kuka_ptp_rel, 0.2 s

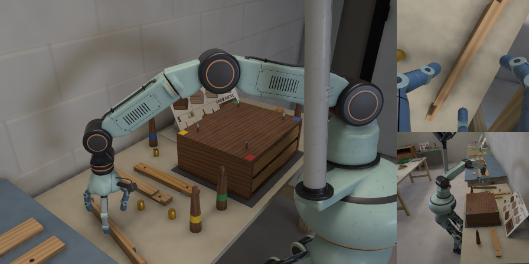R joints -62 65 53 -8 56 -28, 283 605 84, 0 3 -100, -6 100 3, 102, tips 0 -45 147, 58 33 147, -58 33 147. Torso joints 255. Base. Camera -499 819 752, 73 -50 -47, -57 -82 -1

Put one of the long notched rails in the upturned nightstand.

PTP_REL {A1 0.01, A2 2.97, A3 -2.47, A4 0.60, A5 -1.68, A6 -0.75}
GRIP(102.7)
